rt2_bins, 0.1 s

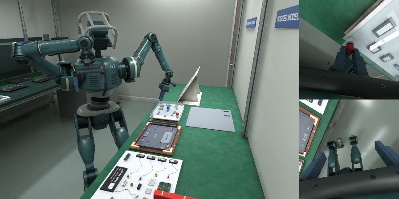R 392 -141 344, 0 0 -100, 0 -100 0, 110. L 8 484 82, -8 -31 -95, 97 -23 0, 17. Base. Camera 1392 -338 616, -84 44 -32, 46 89 0

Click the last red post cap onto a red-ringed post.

0 128 128 128 128 128 128 0 128 128 126 128 128 128 255 128 128 128
